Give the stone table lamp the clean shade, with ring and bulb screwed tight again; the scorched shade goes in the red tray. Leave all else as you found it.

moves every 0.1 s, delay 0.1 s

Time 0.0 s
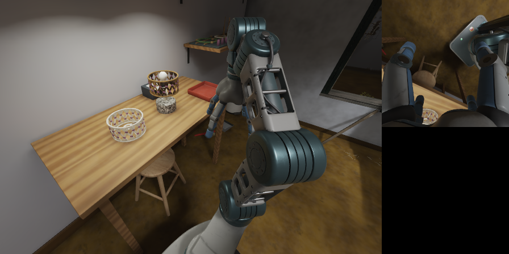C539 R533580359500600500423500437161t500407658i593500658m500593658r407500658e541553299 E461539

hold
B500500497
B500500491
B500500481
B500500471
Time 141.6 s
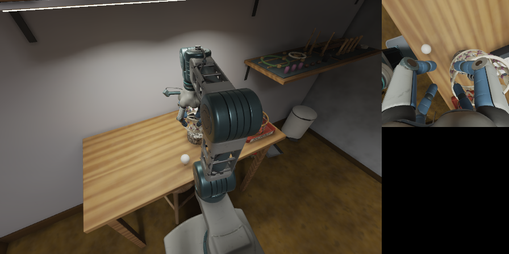C545 R500616377500600501551499586060t500461657i539500657m500540658r460500657e521550307 E482545

R489507467499442500500
R489510468499442500500
R491518473499442500500
R493527479500442500500
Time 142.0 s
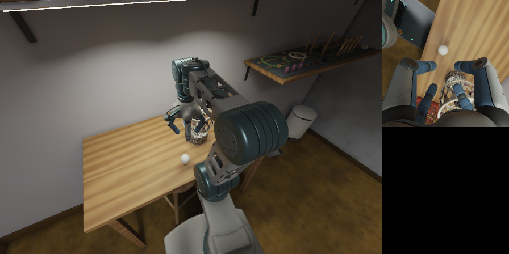C545 R496622363500600501459500591060t500461657i539500657m500540658r460500657e529552300 E482545

R495534486499442500500
R497538491499442500500
R499541496499444500500
R500542498500447501500
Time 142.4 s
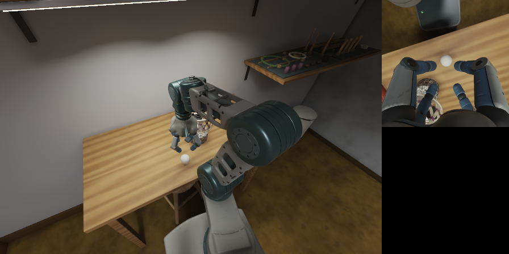C545 R494639359500600500405501530060t500461657i539500657m500540658r460500657e534552303 E482545

R500535499500457501500
R500525500500471500500
R500513500501485500500
hold
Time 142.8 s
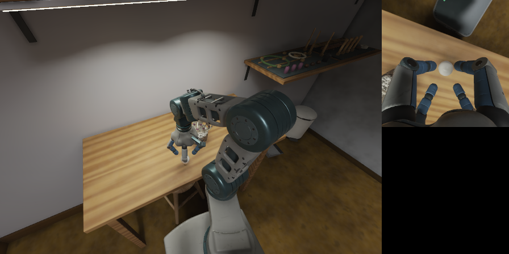C545 R494648359500600500400500494060t500461657i539500657m500540658r460500657e534550308 E482545

R500500500500499500500
hold
hold
R500510500
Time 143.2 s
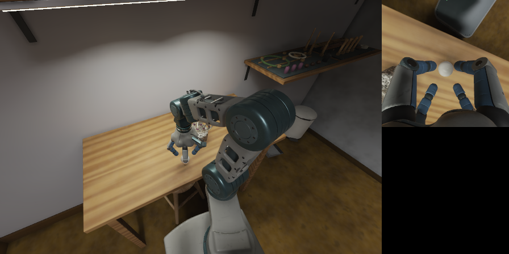C545 R494648359500600500400500493060t500461657i539500657m500540658r460500657e534550308 E482545

R499519500
R499523500
R499520500e496499513
R500515500e499499512
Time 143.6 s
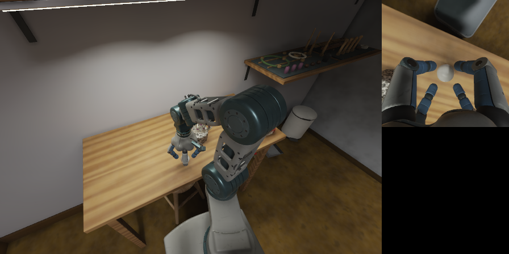C545 R494656359500600500400500493060t500461657i539500657m500540658r460500657e531550313 E482545

R501510501e500500509
R500505500
hold
hold
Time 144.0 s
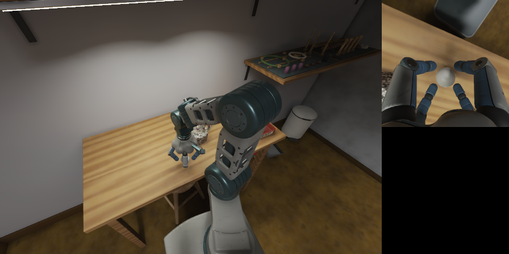C545 R494659359500600500400500493060t500461657i539500657m500540658r460500657e530550315 E482545

R500500500t500505500i494500500m500494500r506500500
Rt500511500i488500500m500488500r512500500
Rt500511500m500488500r512500500e504500503
Rt500506498i490500497m500489497r510500497
R500500500500500501500t500499500i499500500m500499500r501500500
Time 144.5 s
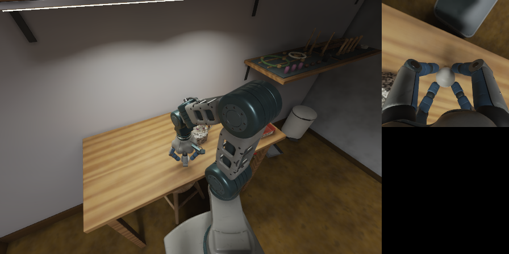C545 R494659359500600500400500493042t500470657i530500658m500530658r470500658e531550316 E482545

Rt500509496i486500494m500486494r514500494e504500502
R500500500t500517493i475500488m500474488r526500488
R501498500t500524489i465500481m500465480r535500481
R500490500t500521490i467500482m500466481r533500482
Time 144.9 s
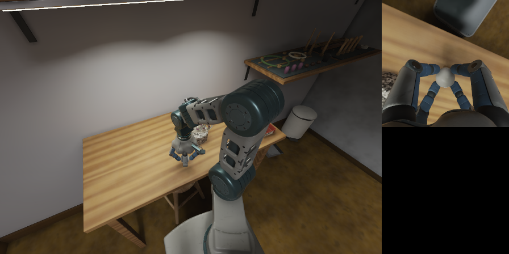C545 R494659359499600500400499493039t500472656i528500657m500529657r471500657e532550316 E482545

R500479500500498500500t500520491i469500483m500468482r532500483
R501464500500492500500i470500484m500469483r531500483
R500452500500486500500t500519491r530500484
R500444501500482500500t500519492i471500485m500470484
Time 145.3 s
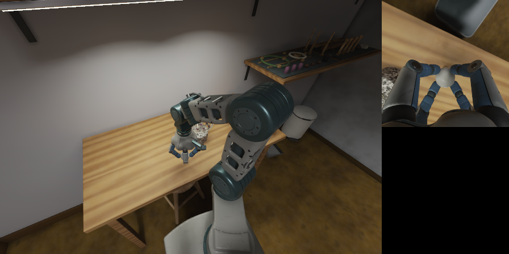C545 R494645359499600500402499483038t500472656i528500657m500528657r472500657e539550310 E482545

R501441502500479499500t500518492
R502441506500477499500r529500485
R504442511499476500500
R508447522499475500500
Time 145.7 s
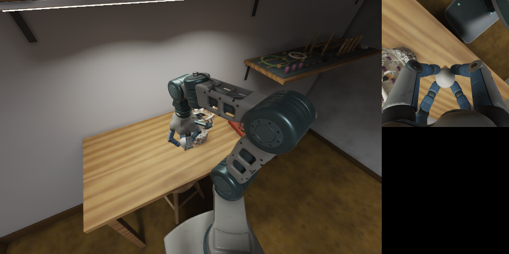C545 R495623361499600501410500456038t500472656i528500657m500528657r471500657e543551307 E482545

R511455532500476499500
R511472533500480499500
R510487530500485500500
R510494527500488500500
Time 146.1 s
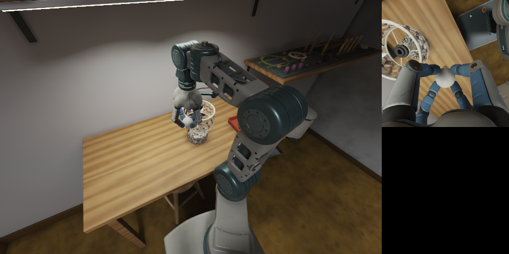C545 R499607373500600500428500430038t500472656i528500657m500528657r471500657e539550314 E482545

R510494528500488500500e488500516
R513494537500485500500e485502523
R515495548500481500500e487505535
R519501553500481501500e492509542
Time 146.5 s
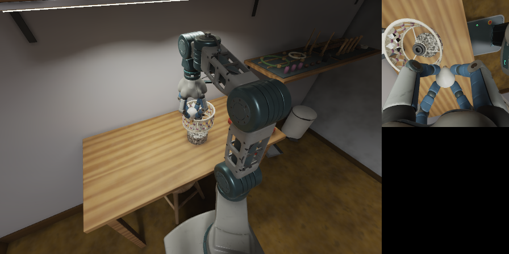C545 R505605390500600500447500415038t500472656i528500657m500528657r471500657e534551325 E482545

R519507551500483501500e496512542
R513516537501488500500
R507523522501494500500
R503521509501498500500e507504505
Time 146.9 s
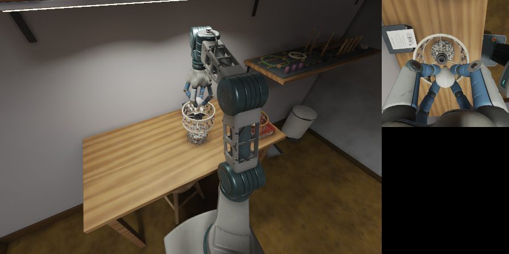C545 R510609405500600499463499407038t500472656i528500657m500528657r471500657e532555338 E482545

R501515502e508502501
R501508500
hold
hold
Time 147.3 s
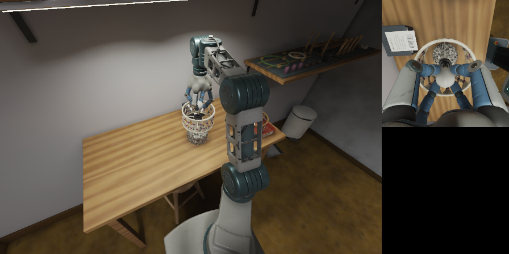C545 R510615406500600500464500407038t500472656i528500657m500528657r471500657e534556339 E482545

hold
hold
hold
R500501499
R500503499
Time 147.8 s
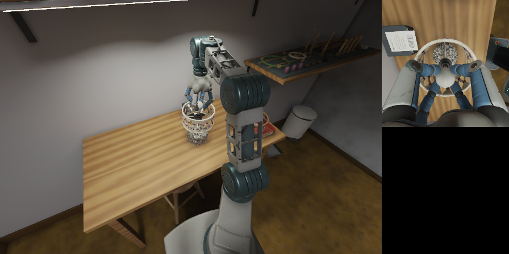C545 R510615406500600500464500407038t500472656i528500657m500528657r471500657e535556338 E482545

R500504500
R499505501
R499505500
R500505500
